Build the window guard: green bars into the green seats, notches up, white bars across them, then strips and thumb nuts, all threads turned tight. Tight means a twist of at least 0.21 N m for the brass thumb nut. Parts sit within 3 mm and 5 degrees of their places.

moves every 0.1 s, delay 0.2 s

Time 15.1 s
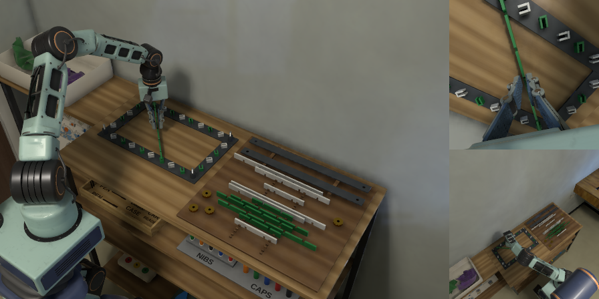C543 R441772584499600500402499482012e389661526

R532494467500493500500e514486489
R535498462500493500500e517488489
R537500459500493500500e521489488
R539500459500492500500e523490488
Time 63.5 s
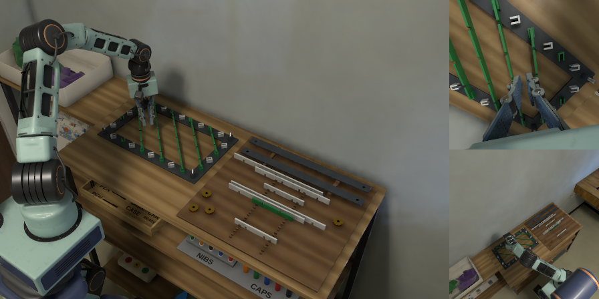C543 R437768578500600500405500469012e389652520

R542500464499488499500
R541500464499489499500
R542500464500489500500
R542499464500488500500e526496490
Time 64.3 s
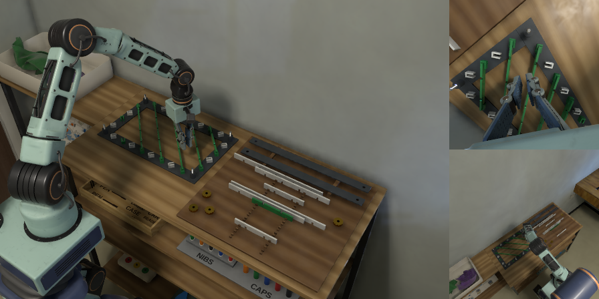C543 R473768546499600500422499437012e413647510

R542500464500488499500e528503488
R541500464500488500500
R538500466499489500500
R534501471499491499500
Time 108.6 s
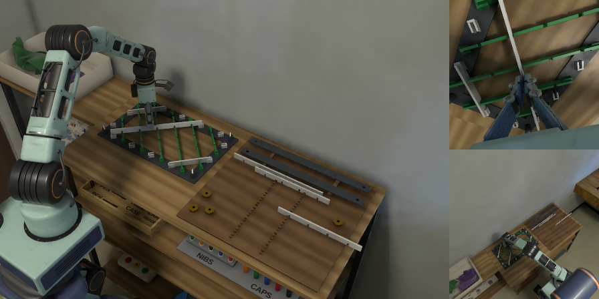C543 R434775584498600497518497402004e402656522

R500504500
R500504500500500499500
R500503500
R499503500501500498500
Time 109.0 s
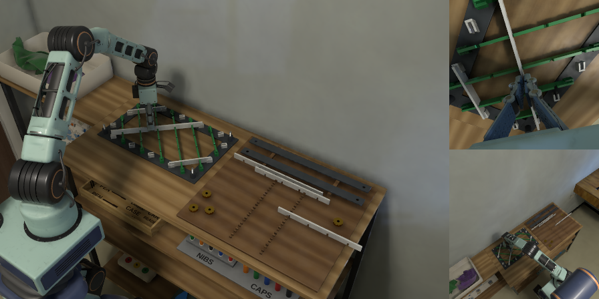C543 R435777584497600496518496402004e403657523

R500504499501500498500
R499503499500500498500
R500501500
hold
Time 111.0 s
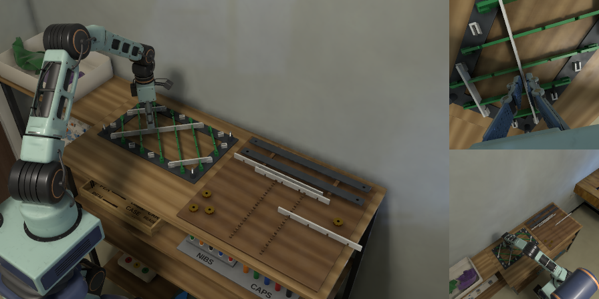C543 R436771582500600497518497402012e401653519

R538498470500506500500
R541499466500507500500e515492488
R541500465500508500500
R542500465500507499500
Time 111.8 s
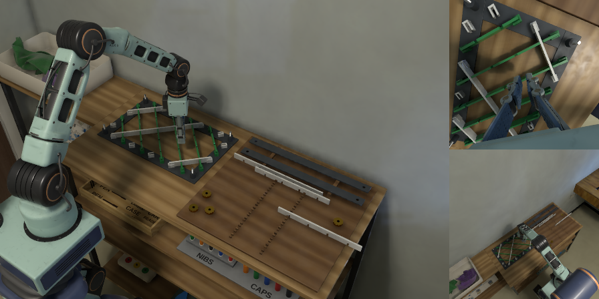C543 R469769554499600498497498400012e417647508

R541500466500507499500e519502490
R541500466500507500500e521503490
R541500466500507500500e522505491
R541500465500508500500
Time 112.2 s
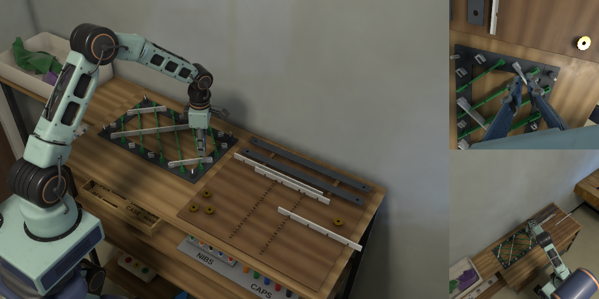C543 R487768539499600498486498401012e425648504

R541500466500508499500
R542499465500507499500
R540500466500507500500
R542500465500507500500e524513490
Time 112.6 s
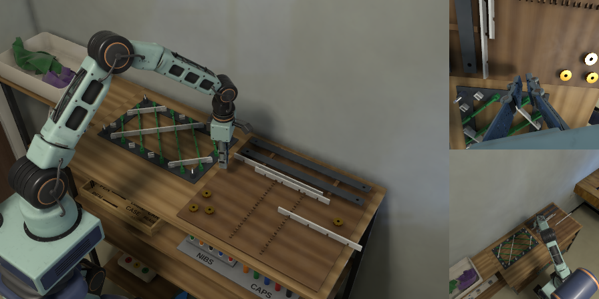C543 R505768524499600498475498403012e436651499

R542500466500507500500e524515490
R542500466500507499500e525516488
R541500465500508499500e525517486
R541500465500508499500e526520484
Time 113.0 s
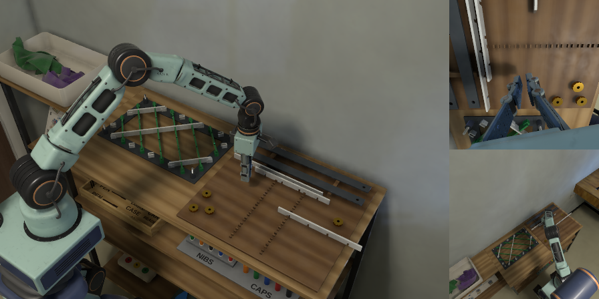C543 R523768508499600499465498407012e447657493

R541500466500507500500e527524483
R542500465500507500500
R542500465501507499500
R540500467501507499500
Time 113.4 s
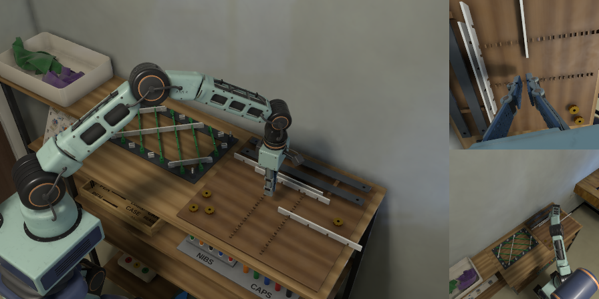C543 R541768493498600499454498411012e460668486

R537500469500507499500
R531503475500505499500
R520506484500503499500
R510509493
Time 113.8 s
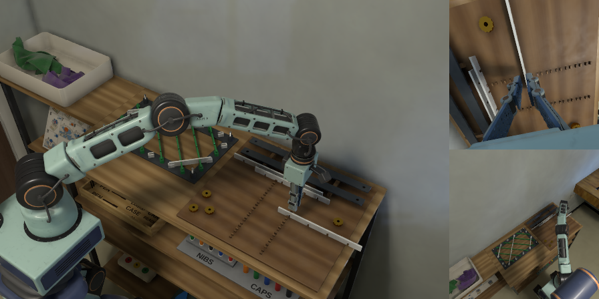C543 R556769479498600500446499416012e471683474

R504510499
R501508500
R500504500
R500501500500501500500
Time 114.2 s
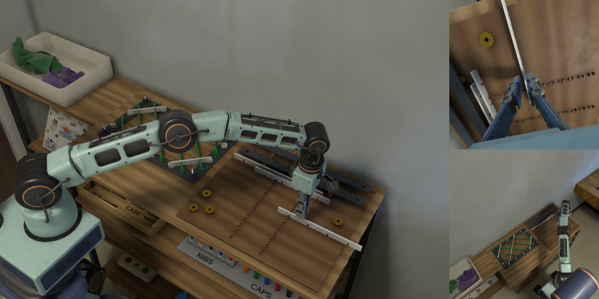C543 R559773477499600500445499417012e473689472

hold
R501500500500500500500
hold
R500500500
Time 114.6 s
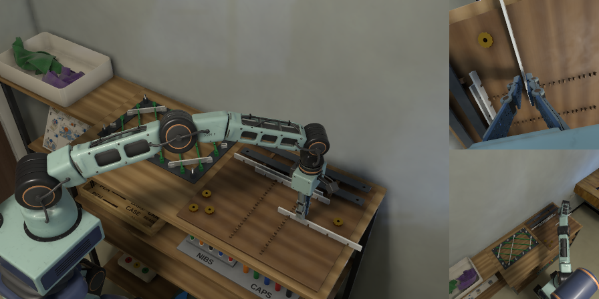C543 R559773477499600500444499417012e473689472

R500501500
R500503500
R500507500
R500510500
R501510500
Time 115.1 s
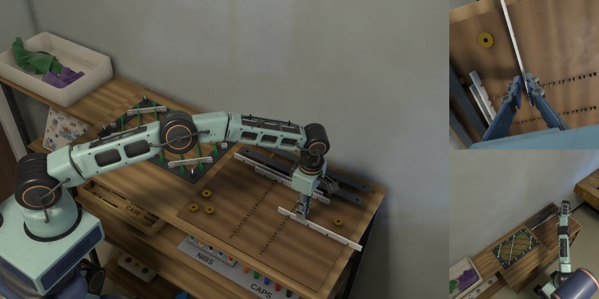C543 R559774477499600500444499417012e473690472

R501508500
R500506500500500500488
hold
R500502500
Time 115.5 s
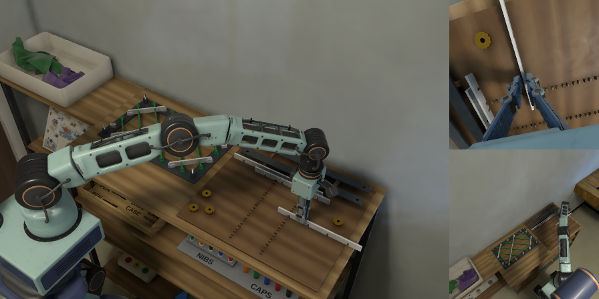C543 R559778477499600500444499417012e474692472

hold
hold
hold
hold
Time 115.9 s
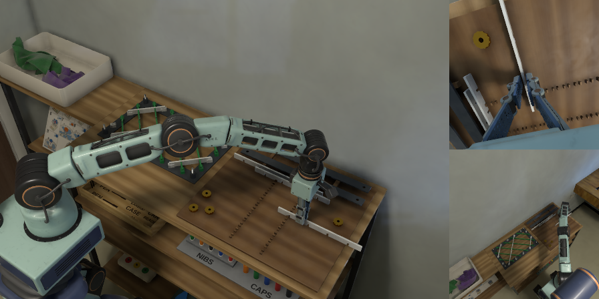C543 R559778477499600500444499417006e474692472

hold
hold
R500495500
R500489500
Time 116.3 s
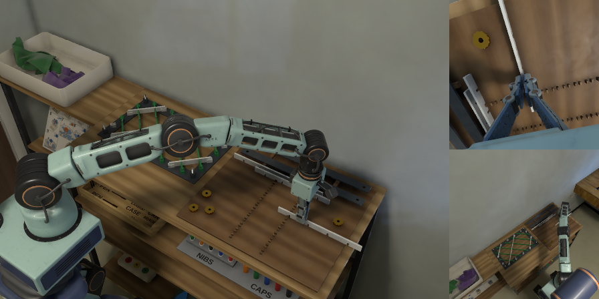C543 R559778477499600500444499417004e474692472

R499477501
R497469503500499499500
R489473510500498499500
R478484518499497500500e482466521
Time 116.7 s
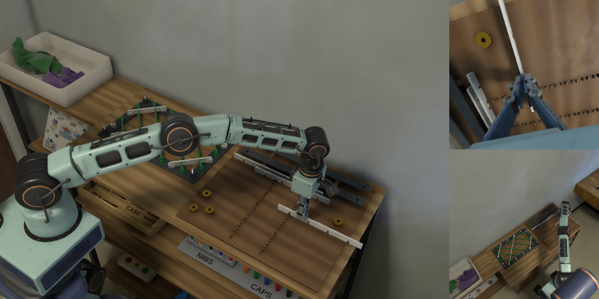C543 R559772478499600500444499417004e472687472

R468493526499495500500e475462528
R461497531499494500500e471461528
R457499534500494500500e470464525
R457499534500494500500
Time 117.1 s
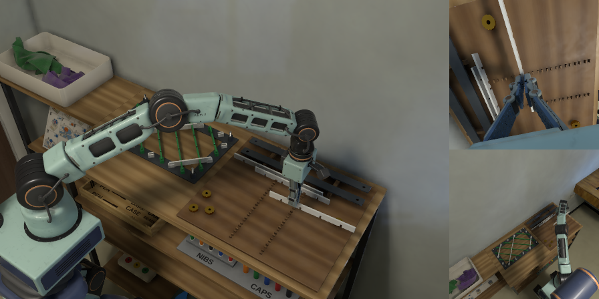C543 R548766487499600500450499414004e462670483

R457499534500493501500
R458499534499493501500
R458500535499494501500
R457499535500494500500e472482516
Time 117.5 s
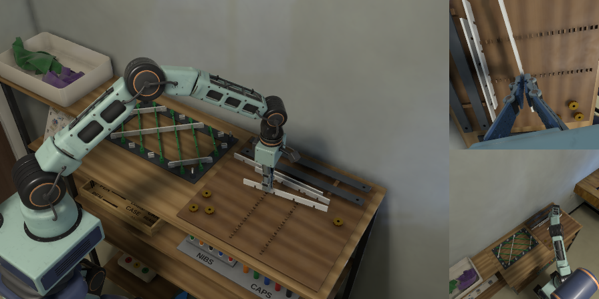C543 R529766502499600500459499409004e449658491

R457499535500493500500e472484515
R458499534500493501500e474486512
R458499534500494501500e476488511
R458499534500494500500e476490510
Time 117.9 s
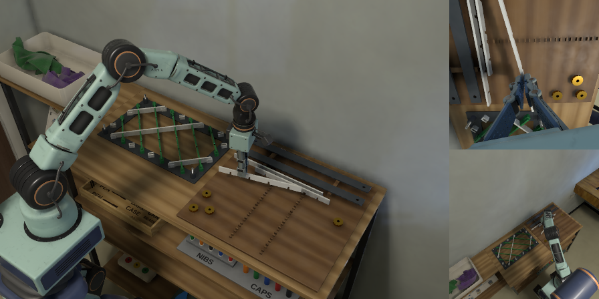C543 R510766518499600499468499405004e437651497

R457500535500493500500e476491510
R457500535500493501500e476493510
R458499534500494501500
R457499535500494500500
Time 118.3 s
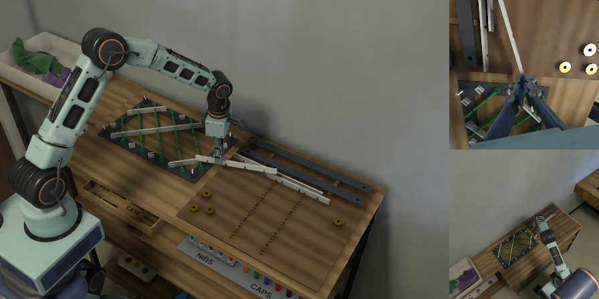C543 R492766533499600499478499403004e426647502

R456499536500493500500
R458500534500493500500
R458499534501493501500
R457499535501494501500e479501511
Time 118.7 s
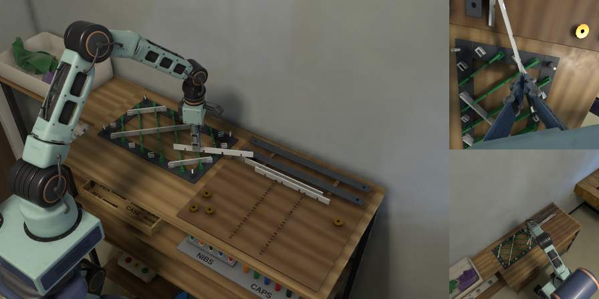C543 R473766549499600498488498401004e417645506

R456499536500494500500
R457500535500493500500
R456500535501493500500
R458500534501493500500
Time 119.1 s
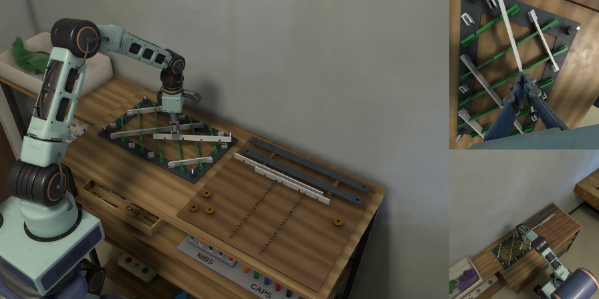C543 R455766564498600498497498400004e408646511

R457499535500493500500e480508514
R456499535500494500500e479510515
R457500534501494500500e481511514
R459499533501494500500
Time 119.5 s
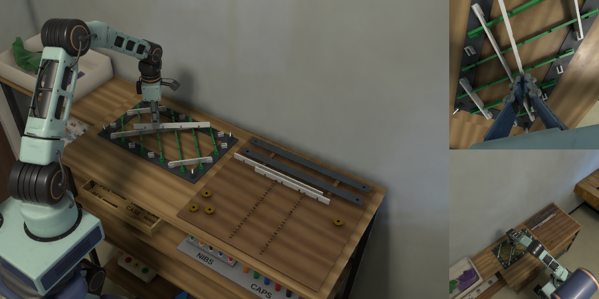C543 R436766579498600498508498400004e400650517

R462499531501494500500
R468501526500495500500
R481506516500497500500
R492512507
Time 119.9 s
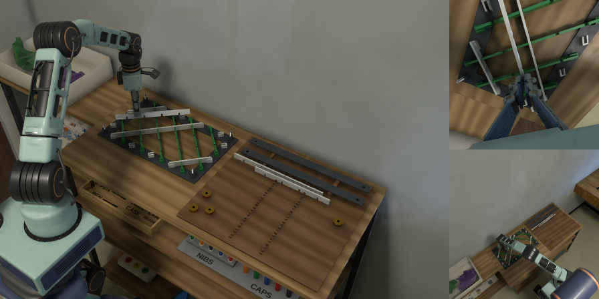C543 R419766594498600498517499401004e394656522

R498513501
R500510500501500500500
R501505499
R501501500
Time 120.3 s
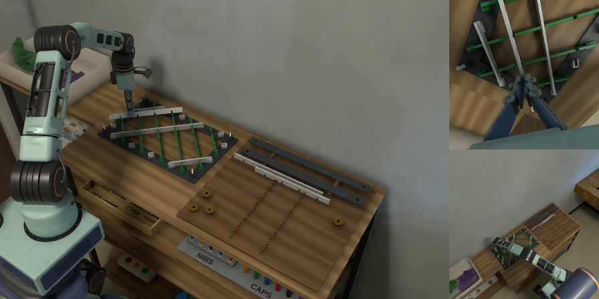C543 R416771597498600498518499402004e394658525

hold
hold
hold
R500500500
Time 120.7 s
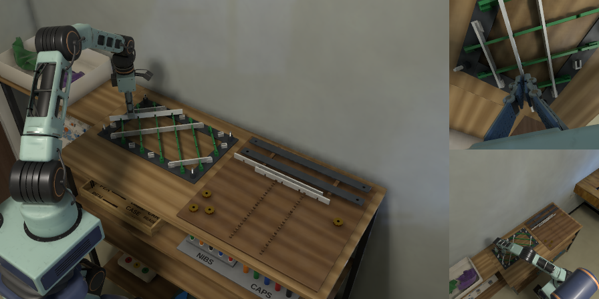C543 R416772597498600499518499402004e394659525

R501502500501500499500
R501503500
R500504500501500500500
R500504500500500501500
R501504500
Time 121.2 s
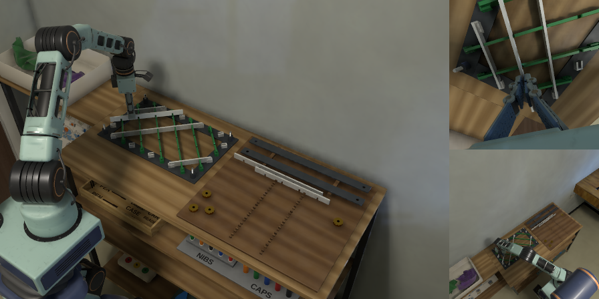C543 R416773597498600500518500402004e394659525

R500504500500500501500
R500503500
R501502500500500501500
R501502500
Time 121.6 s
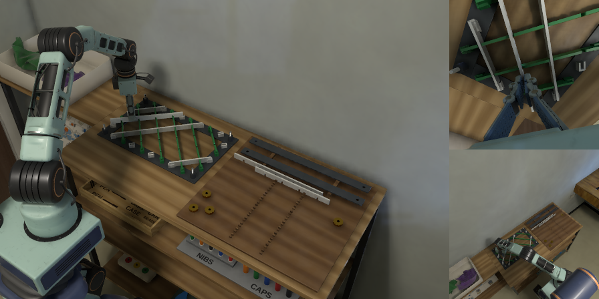C543 R416775597496600499518500402004e395660526

R501503500
R500504500500500499500
R500504500501500497500
R499504500501500497500
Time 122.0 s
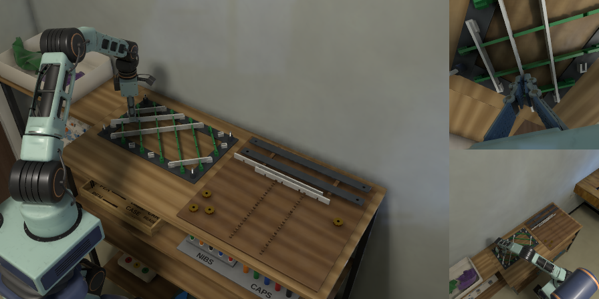C543 R416777597495600499518500402004e396661526

R499504500500500497500
R500504500
R500502500
R500501499501500499500
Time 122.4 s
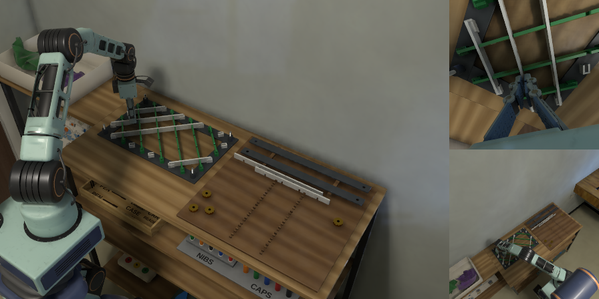C543 R416779597499600499518500402004e394661527

hold
hold
R500501500499500500510
R500501500500500500506
